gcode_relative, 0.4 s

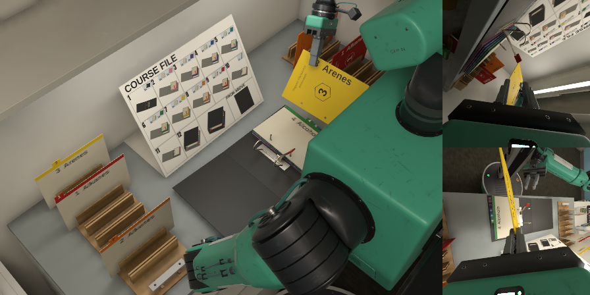R 464 -352 1103, -28 49 -82, -6 85 53, 2. L 297 -173 957, 86 -50 12, 24 59 77, 28. Base. Camera -86 574 2086, 42 -43 -79, -72 -70 0

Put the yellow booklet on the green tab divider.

T1 G91 G1 X16.5 Y27.0 Z-57.1 A7.1 B1.5 C-12.6 S0.0
T2 G91 G1 X-0.7 Y-33.7 Z-4.4 A-10.8 B-5.0 C1.3 S28.0
